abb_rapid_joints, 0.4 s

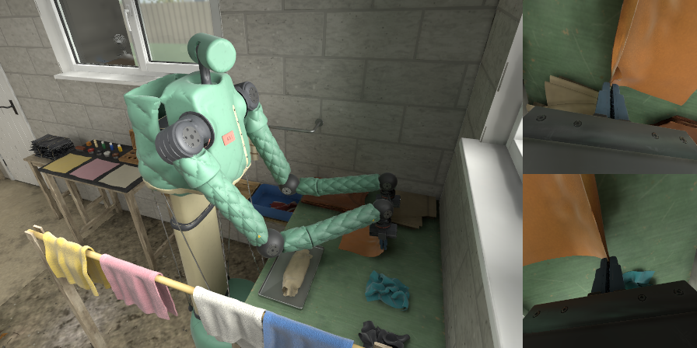R joints 29 -6 -37 74 6 -94 -53, 797 138 893, 16 -1 -99, 99 0 16, 3. L joints 18 10 2 89 9 -97 -93, 796 367 891, 16 0 -99, -99 0 -16, 3. Torso joints 944. Base. Camera 765 -1029 1974, -37 76 -53, 92 40 -6
T_ROB_R: MoveAbsJ [29.2,-6.4,-36.6,74.3,6.4,-93.8,-53.1], vmax, fine, tool0;
T_ROB_R: g_MoveTo 2.7;
T_ROB_L: MoveAbsJ [17.6,9.6,2.5,88.5,8.9,-97.0,-92.9], vmax, fine, tool0;
T_ROB_L: g_MoveTo 2.8;
Set_torso [944.1];
Set_base [0.0,0.0,0.0];

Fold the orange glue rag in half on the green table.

T_ROB_R: MoveAbsJ [32.1,-7.4,-35.6,66.1,7.6,-89.2,-54.4], vmax, fine, tool0;
T_ROB_R: g_MoveTo 3.7;
T_ROB_L: MoveAbsJ [21.0,9.4,1.6,81.0,8.4,-93.6,-93.2], vmax, fine, tool0;
T_ROB_L: g_MoveTo 3.8;
Set_base [-0.2,0.0,0.0];
